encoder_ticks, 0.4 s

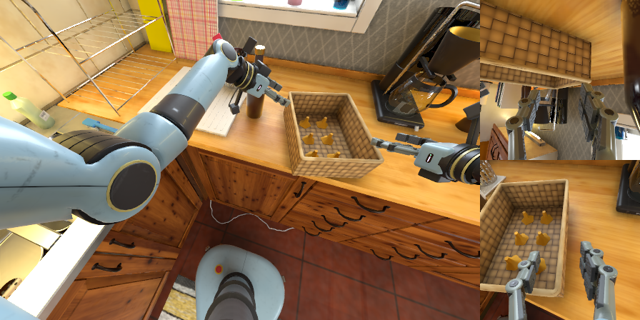R joints -3 18 97 45 -44 151, 521 -264 132, 74 35 -57, 37 -92 -8, 56. L joints 21 -7 72 40 -61 -59, 601 38 146, 49 -65 -58, 78 63 -5, 56. Torso joints 698. Camera 137 22 464, 52 17 -84, 32 -95 0
2013,2250,3150,2563,1548,3769,56,2288,1974,2863,2505,1355,1376,56,698

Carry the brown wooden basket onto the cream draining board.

2057,2200,3017,2589,1606,3661,56,2288,1973,2863,2505,1354,1376,56,698
